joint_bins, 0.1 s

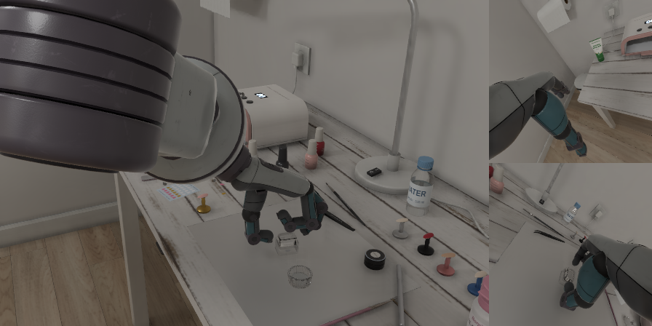R joints -15 89 16 108 31 -71 100, 552 -723 27, -4 -18 -98, 47 -87 14, 28, tips 24 25 134, 25 91 135, 8 55 92. L joints 81 9 -43 95 16 -99 44, 819 -61 180, 0 0 -100, -100 0 0, 119, tips 21 13 152, 30 -130 154, 6 -130 154. Torso joints 407. Camera -144 -888 524, 85 30 -44, 33 -94 1

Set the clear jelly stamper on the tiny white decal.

131 117 137 126 128 125 118 59 128 128 128 128 128 128 128 128 128 128 128 128 128 128 128 128 255 128 128 128 128 128 128 128 128 128 128
